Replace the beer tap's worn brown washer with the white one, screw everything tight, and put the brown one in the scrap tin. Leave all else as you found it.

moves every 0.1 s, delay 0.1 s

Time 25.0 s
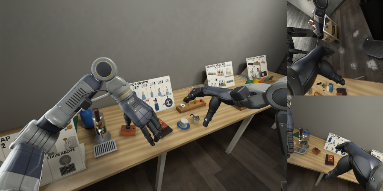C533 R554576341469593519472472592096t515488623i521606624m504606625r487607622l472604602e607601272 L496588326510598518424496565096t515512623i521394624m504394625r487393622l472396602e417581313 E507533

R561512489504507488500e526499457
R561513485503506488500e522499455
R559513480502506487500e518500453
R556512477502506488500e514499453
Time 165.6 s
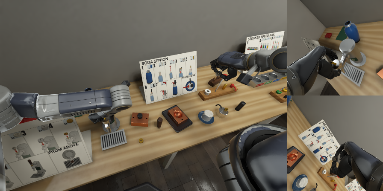C549 R579588357511594532446479581009t517529607i518562608m506545564r490542558l478541552e620570254 L455629326500600500592500461040t514481624i524426625m506426625r490459559l478459553e409559292 E483549

L499499499500545500500r500500504
Rt500502498 L499500498500552499500r500500502l500500503
L498500498500555499500m501500500r500500502l500500502e460485464
L499499498500555500500l500500502
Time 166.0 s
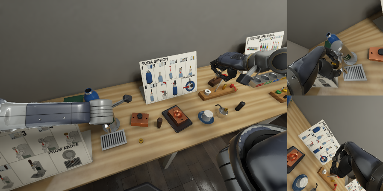C549 R579589358511594532446479581009t517530606i518562608m506545564r490542558l478541552e620570254 L455629326500600500550500414041t515481624i524425625m506425625r490459563l478460557e399554285 E483549

L500499498500553500500r500500502e467483460
L500499499500551499500r500500502e476478464
L500499499500541499500
L499498500501529499500r500501501
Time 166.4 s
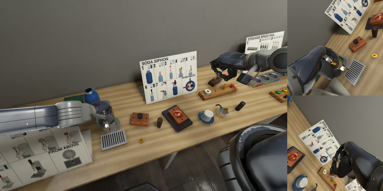C549 R579588358511594532446479581009t517530606i518562608m506545564r490542558l478541552e620570254 L455629326499600499475499403041t515481624i524425625m507425625r490459565l478461559e386546269 E483549

L499499500501524499500e498488491
L499499500500523499500e499492494
L499499499500522499500
L499499500501522500500e490520494
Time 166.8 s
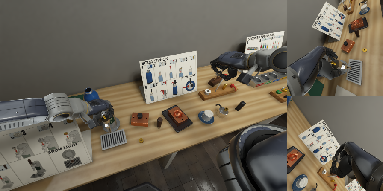C549 R579588358511594532446479581009t517530606i518562608m506545564r490542558l478541552e620570254 L455628326499600499442499419041t515481624i524425625m507425625r490460566l478461559e384539264 E483549

L499500499500524500500e484543491
L499500498500525500500e486553491
Re500497501 L500499498500525499500e491553496
L500499499500530500500e501555502
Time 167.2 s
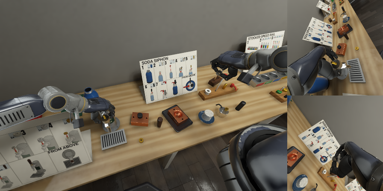C549 R579587358511594532446479581009t517530606i518562608m506545564r490542558l478541552e620569254 L455627326500600500417500444041t515481624i524425625m507425625r490460566l478461559e379553261 E483549

L500500499500540500500
L500501498500548500500
L500500499500553500500
L500500499500553501500t500495500i500506500m500505500e531502540
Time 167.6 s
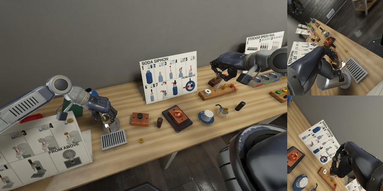C549 R579588358511594532446479581009t517530606i518562608m506545564r490542558l478541552e620569254 L455629326500600500401500513041t515481624i524425625m507425625r490460566l478461559e386574270 E483549

L500499499500548501500i500510500
L500499499500538500500t500495500i499505500m500505500e528493530
L499499499501521500500t500495500i499505500m500505500
L499499499501507501500t500499500i500501500m500502500
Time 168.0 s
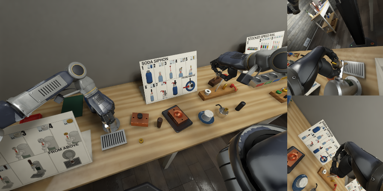C549 R579588357511594532446479581009t517530606i518562608m506545564r490542558l478541552e620569254 L455629326501600500421501562031t515477625i524431626m507431625r490460566l478461559e395573281 E483549

Lt500495499i500505499m500502499r500500499
Lt500489497i499507498m499503498r500500497l500500497
Lt501488497i499507498m499504498l501500497
Lt501488497i499508498m500506498r500500497
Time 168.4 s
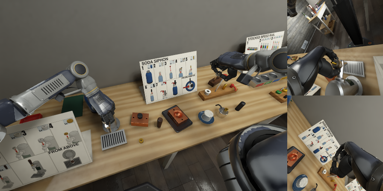C549 R579588357511594532446479581009t517530606i518562608m506545564r490542558l478541552e620569254 L455629326500600500423500564028t515475624i524432625m506432625r490460564l478461558e396572282 E483549

L499499499500496500500r500500497l501499498
L499499499500484500500m500505499l501500498
L499499499500469500500r500500497l500500498e479503479
L499499499501456500500r500500497l500500498
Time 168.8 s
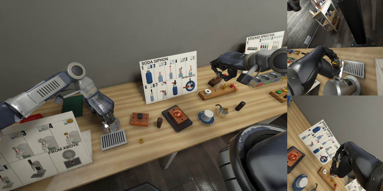C549 R579588357511594532446479581009t517530606i518562608m506545564r490542558l478541552e620569254 L455629326500600500410500543027t515475624i524433625m506433625r490460560l479460555e391573277 E483549

L499498499501448500500e468500460
L499498499500445500500t501487497i498509498m500506498r500499498l500499498
L499498499500448500500t501485497i498510498m500507498e478477470
L499498499501457500500t502483496l500499498e484467479
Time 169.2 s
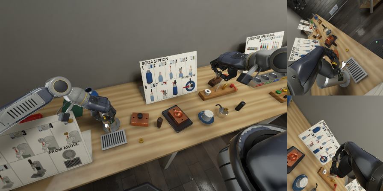C549 R579588358511594532446479581009t517530606i518562608m506545564r490542558l478541552e620569254 L455628326499600499406499467027t514475624i524433626m506433625r490459558l479459552e380569262 E483549

L499498499501465500500i498511497r499499499
L499499499501468500500m500508497l500499499e498466497
L499499499501469500500r500499499e504461504
L499499499500471499500
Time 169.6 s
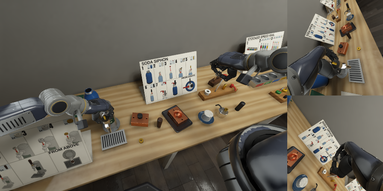C549 R579589358511594532446479581009t517530606i518562608m506545564r490542558l478541552e620570254 L455629326499600500429500429027t515475624i524433626m506433625r490459557l478458551e378559260 E483549

L500498499500471499500
L500499499500471500500t502487497i499508498m500505498r499499499e504504509
L500499499500465500500i499509498
L499498499500458500500t502485496m500506498e514518524
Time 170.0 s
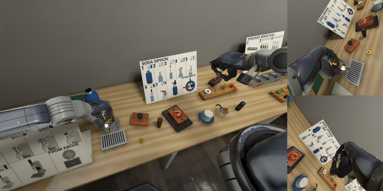C549 R579588358511594532446479581009t517530606i518562608m506545564r490542558l478541552e620569254 L455628326500600500474500404027t515475624i525433626m506433625r490458556l478458551e381555264 E483549

L500497499500453500500t502483495i498510497m500507498r500499500
L500498499500448500500e532517542
L500499499500445501500i498511497
L500499499500444501500e543516541
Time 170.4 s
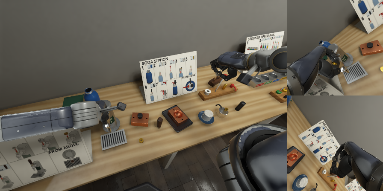C549 R579588358511594532446479581009t517530606i518562608m506545564r490542558l478541552e620569254 L455627326501600500547500412027t515475624i524433626m507433625r490457556l478458551e393563280 E483549

L500499498499449501500e541502534
L500499498499457501500e536486527
L500494498499470501500e527477517
L499485498500486500500e515469507
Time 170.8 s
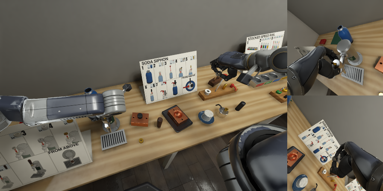C549 R579588358511594532446479581009t517530606i518562608m506545564r490542558l478541552e620569254 L455626326500600500590500457027t514475624i525433626m507433625r490457556l478458551e407559291 E483549

L499477498500496500500e505466500
L499472498e503466497
L501471498e504468496
L503472498t503488497i498508498m499504498e506472496
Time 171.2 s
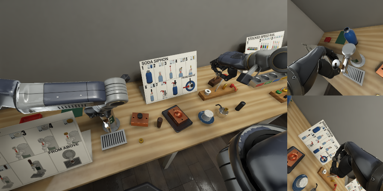C549 R579588358511594532446479581009t517530606i518562608m506545564r490542558l478541552e620569254 L455615326500600501592501460027t515475624i525433626m507433625r490457556l478458551e410545290 E483549

L508478497500503500500e505482498
L514489496503510500500e505492500
L519500496506515499500e506498502
L523508495507516499500e508502505
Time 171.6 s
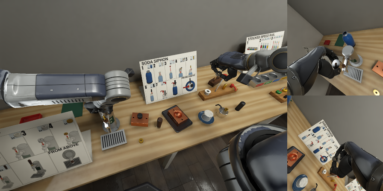C549 R579588358511594532446479581009t517530606i518562608m506545564r490542558l478541552e620569254 L460610326500600504587502451027t516476624i524433626m506433624r490457556l478458551e411539290 E483549

L525511495507516499500e512505507
L526513495507517500500e513506508
L527514495507517500500t500488497m501503499e513506508
L526516494507517499500e513511508
